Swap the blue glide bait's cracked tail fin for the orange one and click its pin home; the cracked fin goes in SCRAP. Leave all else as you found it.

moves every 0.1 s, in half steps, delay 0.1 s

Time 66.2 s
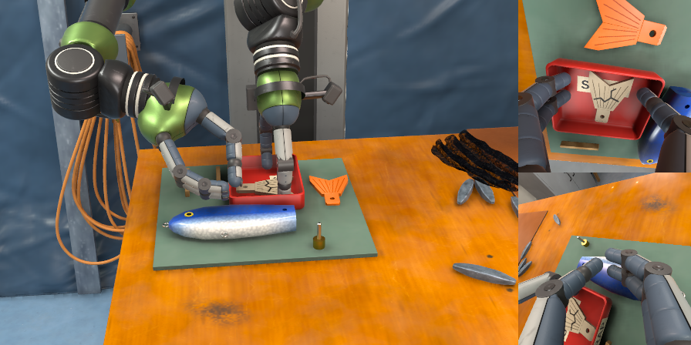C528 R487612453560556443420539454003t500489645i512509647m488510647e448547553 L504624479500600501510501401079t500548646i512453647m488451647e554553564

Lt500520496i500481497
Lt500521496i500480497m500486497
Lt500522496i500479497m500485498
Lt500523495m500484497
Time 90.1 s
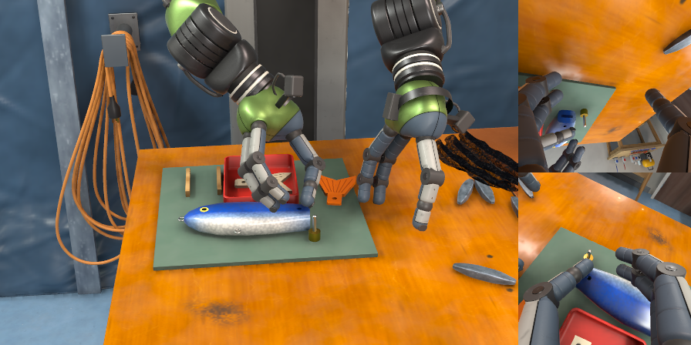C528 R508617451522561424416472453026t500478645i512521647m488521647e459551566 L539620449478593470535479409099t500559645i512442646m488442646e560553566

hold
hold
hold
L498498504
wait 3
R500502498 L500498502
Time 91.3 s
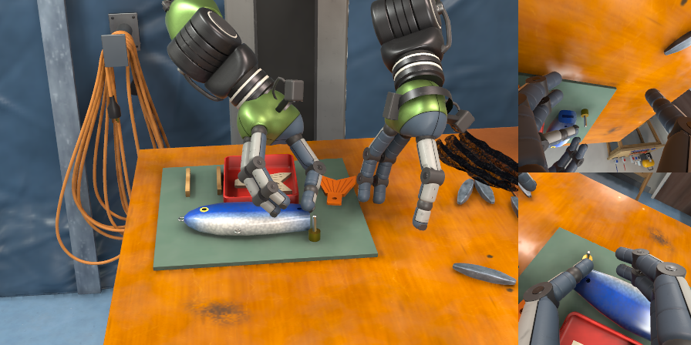C528 R508618450522561424416472453026t500478645i512521647m488521647e459551564 L539620450478593470535479409099t500559645i512442646m488442646e560553566

R503506490
R503504492
R503502492
R503502492
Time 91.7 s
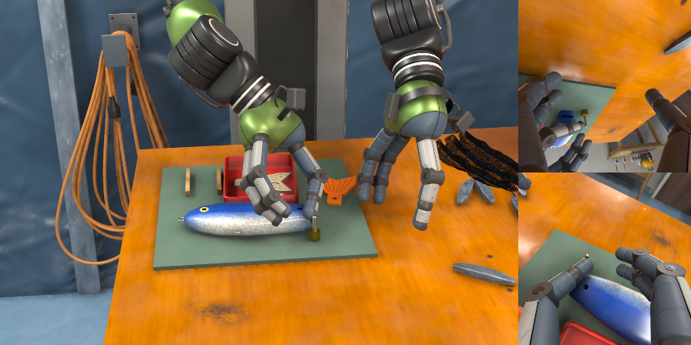C528 R508620448522561424416472453026t500478645i512521647m488521647e460550561 L539620450478593470535479409099t500559645i512442646m488442646e560553566

R505500489
R505500489
R505498489
R503498488
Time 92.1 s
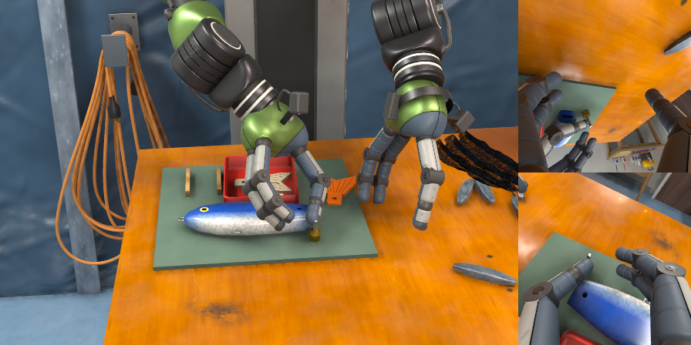C528 R509620445522561424416472453026t500478645i512521647m488521647e461549558 L539620450478593470535479409099t500559645i512442646m488442646e560554566

R503498488
R503498490
R503498492
R506496497
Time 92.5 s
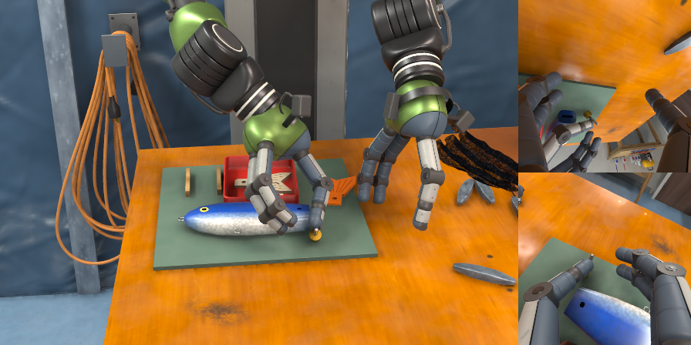C528 R510620443522561424416472453026t500478645i512521647m488521647e461548555 L539620450478593470535479409099t500559645i512442646m488442646e560554566

R506494501
R513496509
R522498512
R523498511
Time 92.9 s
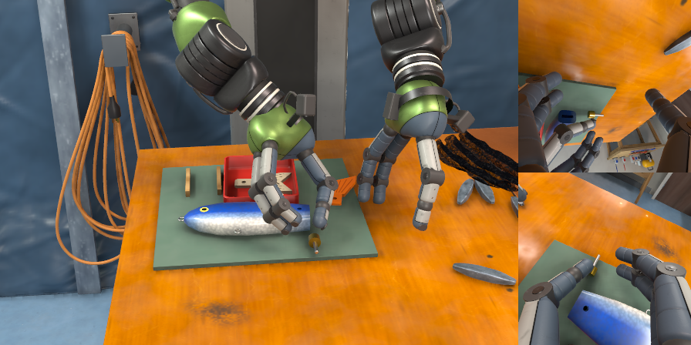C528 R511620443522561424416472453026t500478645i512521647m488521647e462548555 L539620450478593470535479409099t500559645i512442646m488442646e560554566

R521498508
R513498505
hold
hold
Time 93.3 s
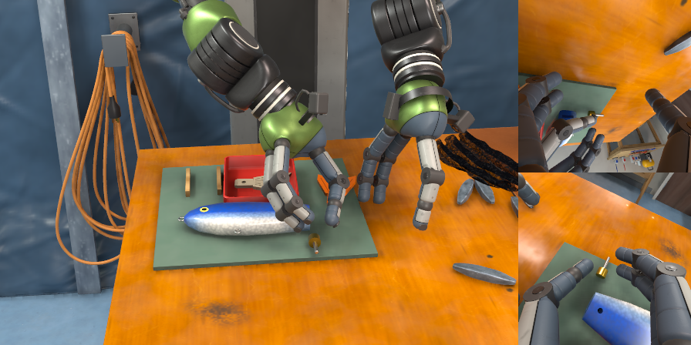C528 R515620444522561424416472453026t500478645i512521647m488521647e463547555 L540620450478593470535479409099t500559645i512442646m488442646e560554566

hold
R498502502498506500500i500499500m500499500
R498504502498512500500t500504499i500497499m500496499
R498508502500522500500t500501500i500499500m500499500
R498510502500528500500t500504499i500497499m500496499
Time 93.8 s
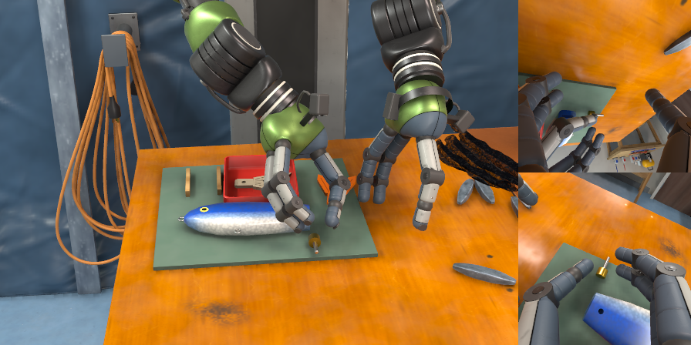C528 R515620444520560423415471456025t500478645i512520647m488520647e463548555 L539620450478593470535479409099t500559645i512442646m488442646e560554566

R498512500500528500500t500500501i500500501m500501500
R498516502500524500500m500501500
R498516500i500501500
R498516502500508500500t500499500
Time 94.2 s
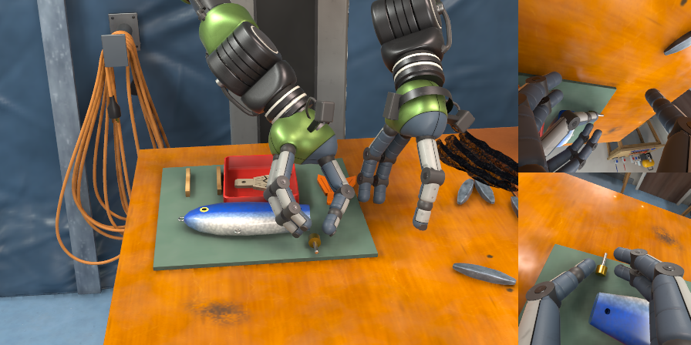C528 R514623444507561421409471470022t500480646i512519647m488519646e465548556 L540620450478593470535479409099t500559645i512442646m488442646e560554566

R498514502
hold
R498504504
hold
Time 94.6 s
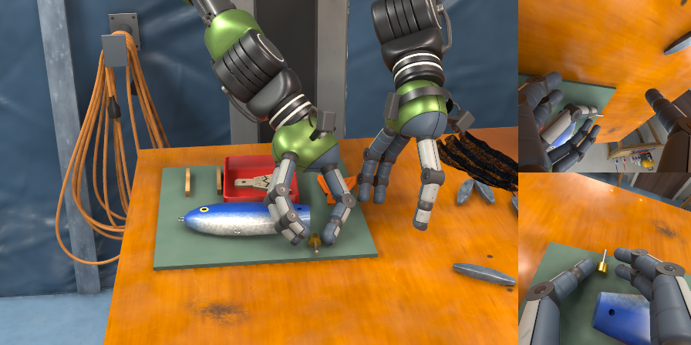C528 R514625443504560420408471473023t500480645i512520646m488520646e466547555 L540620450478593470535479409099t500559645i512442646m488442646e560553566

hold
R498502504t500505500i500496500m500495500
R500502504
Rt500505500i500496500m500495500
Rt500505500i500496500m500495500
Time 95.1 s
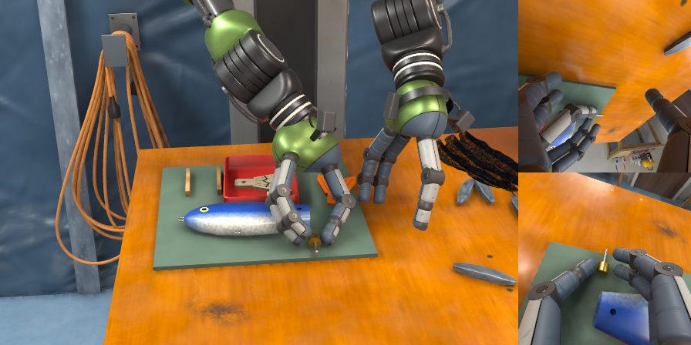C528 R514625444504561421408472473017t500483646i512517646m488517647e466547555 L540620450478593470535479409099t500559645i512442646m488442646e560553566

Rt500505500i500496500m500495500
Ri500496500
Rt500501500i500499500m500499500
Rt500505498i500498499m500496498
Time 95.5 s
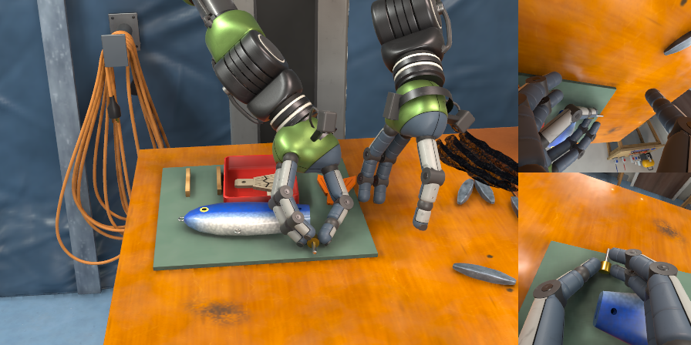C528 R514625444504561421408471473009t500487646i512513646m488513647e466547555 L540620450478593470535479409099t500559645i512442646m488442646e560553566

R500498502t500508496i500496498m500494497
R498494502t500509496i500495498m500492497
R498486502t500507497
R498478502t500502499i500501500m500494498
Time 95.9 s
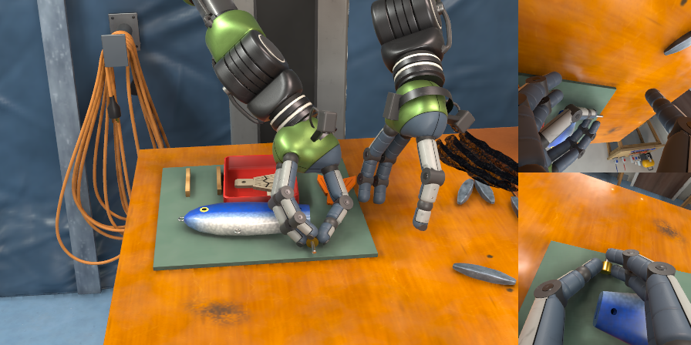C528 R514625444504561421408471473005t500489644i512509645m488513647e466547555 L540620450478593470535479409099t500559645i512442646m488442646e560554566

R498470502498496502500t500501500i500502501
R496464502499492508500
R492464503498482520500
R485466506500472534500
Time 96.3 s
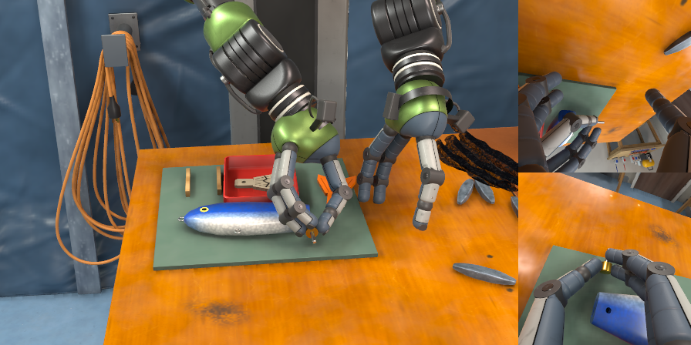C528 R514621444505561421409470471006t500488645i512510645m488513647e465548557 L539620450478593470535479409099t500559645i512442646m488442646e560554566

R477472509502458550500
R471476511502448564500
R469480512502440570500t500504499
R469484514500438572500i500499500m500494498
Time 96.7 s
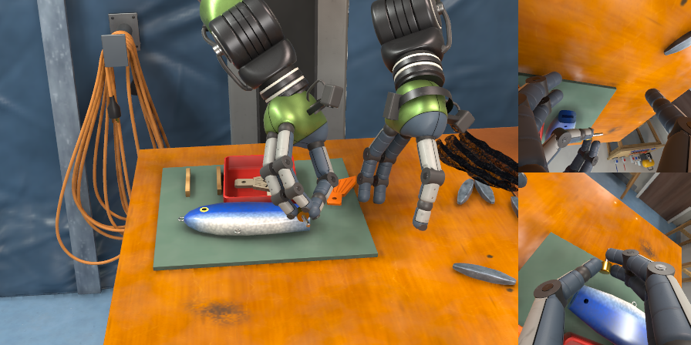C528 R511616445506562422429448453006t500488645i512510645m488513647e464548558 L539620450478593470535479409099t500559645i512442646m488442646e560554566

R471484513500436572500t500505498m500493498
R475486513500434572500t500506497i500498499m500492497
R479486513500434570500t500507497i500498499m500491497
R482486514500434570500t500507497i500497499m500490496
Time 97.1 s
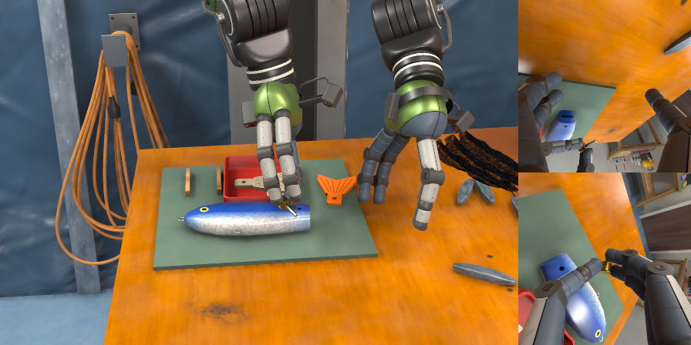C528 R506614447508566425480428434005t500489645i512509645m488513647e465548557 L539620450478593470535479409099t500559645i512442646m488442646e560554566

R486488516500434568500
R488490516498432569500m500489496
R494494515498430567500
R496494517498430567500
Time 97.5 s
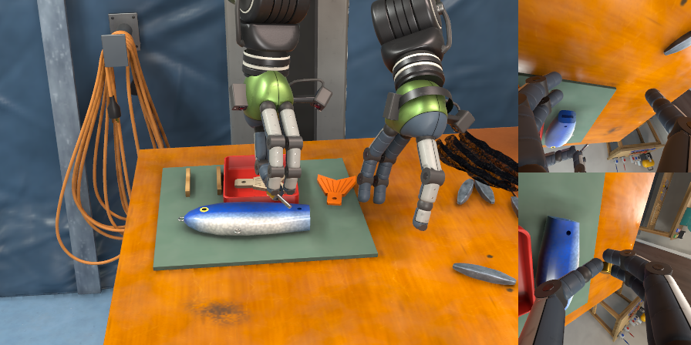C528 R503612450510570429537432437003t500490644i512506644m488513647e468547556 L540620450478593470535479409099t500559645i512442646m488442646e560554566

R500496518498430565500
R502496518496428565500
R506498517495426563500
R510500517495426561500
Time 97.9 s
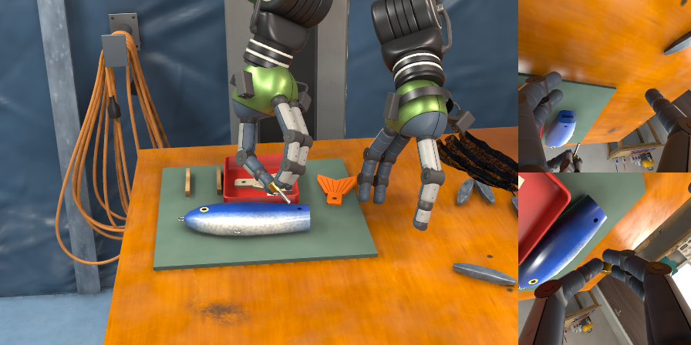C528 R503611452511574434582455464003t500490644i512506644m488513647e469548558 L540620450478593470535479409099t500559645i512442646m488442646e560554566

R512502519495426561500
R514502518495424559500t500503499i500502500m500491496
R516502518493426557500t500501500i500504501m500493497
R518504518492428553500
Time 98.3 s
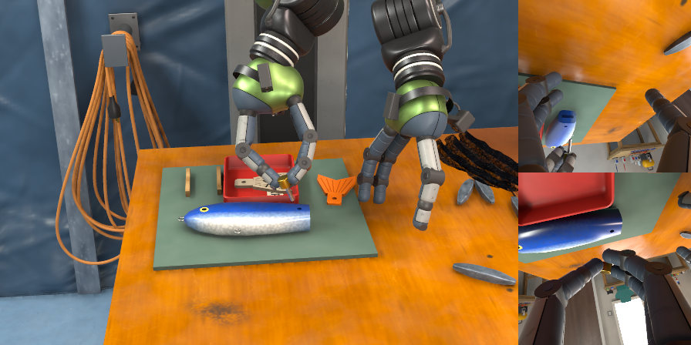C528 R505612455513577438599489508003t500489645i512506644m488513647e469549563 L540620450478593470535479409099t500559645i512442646m488442646e560554566

R516506516493440545500
R512506513496452533500t500503499m500494498
R507506509496470521500
hold
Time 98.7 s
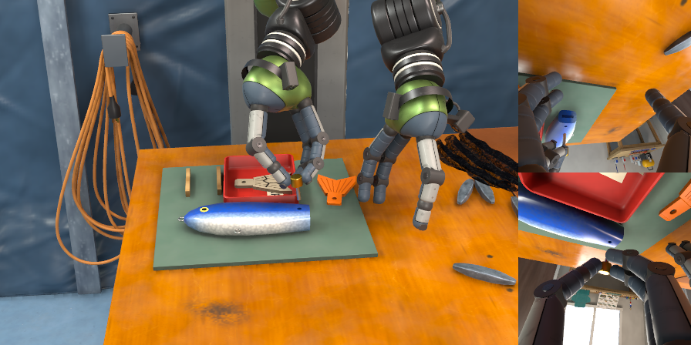C528 R508613457514580441588517544006t500488645i512510645m488512646e467551567 L540620450478593470535479409099t500559645i512442646m488442646e560553566

R500502504498494504500
hold
hold
hold
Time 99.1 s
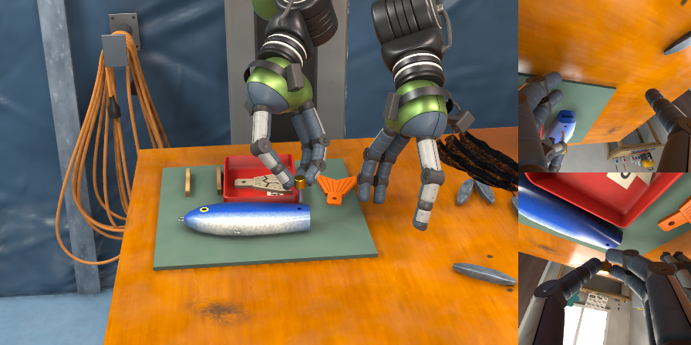C528 R508614458514580442583522551006t500488645i512510645m488512646e466551568 L540620450478593470535479409099t500559645i512442646m488442646e560553566

R498500500
hold
R498502500498500504500
R500504500497500506500
R500506500
R500504498496500504500
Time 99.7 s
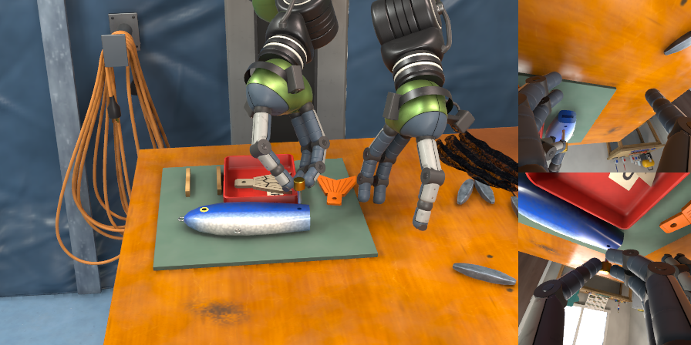C528 R508614457513580441583524550006t500488645i512510645m488512646e467551568 L539620450478593470535479409099t500559645i512442646m488442646e560553566

R500502500
R498502500
hold
hold
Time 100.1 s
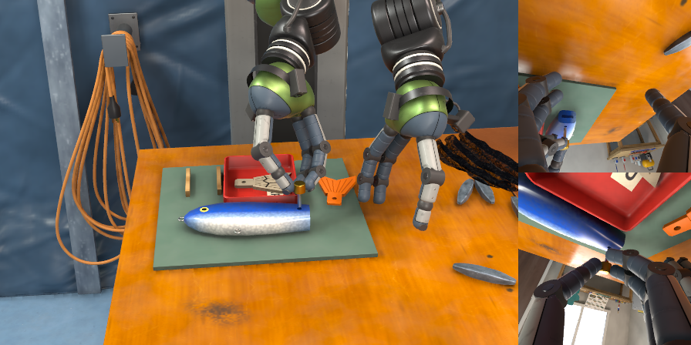C528 R508615457511579440583526550006t500488645i512510645m488512646e468550567 L540620450478593470535479409099t500559645i512442646m488442646e560553566

hold
R500498502
hold
R500500502
R500502502
R498504502
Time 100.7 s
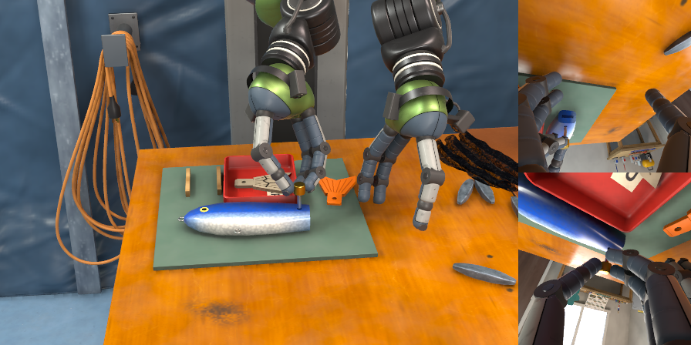C528 R508615457511579440583526550006t500488645i512510645m488512646e468550567 L540620450478593470535479409099t500559645i512442646m488442646e560553566

R498504502
R498506502
hold
R498504502
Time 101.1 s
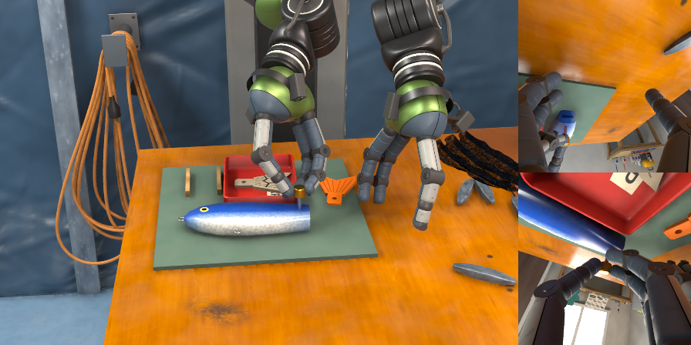C528 R508616457511579440583526550006t500488645i512510645m488512646e468550567 L540620450478593470535479409099t500559645i512442646m488442646e560553566

hold
R498502502
hold
hold
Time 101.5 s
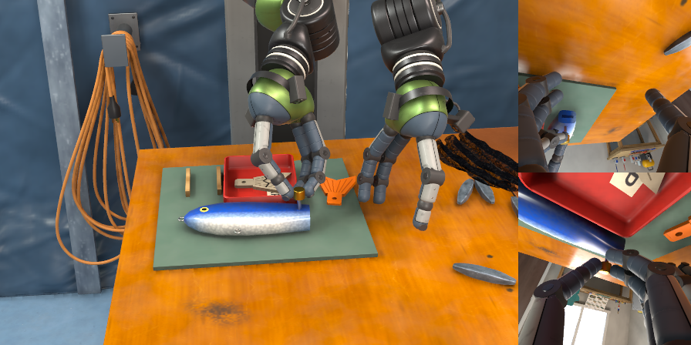C528 R508617457511579440583526550006t500488645i512510645m488512646e468550566 L540620450478593470535479409099t500559645i512442646m488442646e560553566

hold
Rt500502499m500497499
Rt500501500m500499500
Rt500498500i500502500m500502500
Rt500497500i500503500m500503500
Rt500496500i500505500m500504500
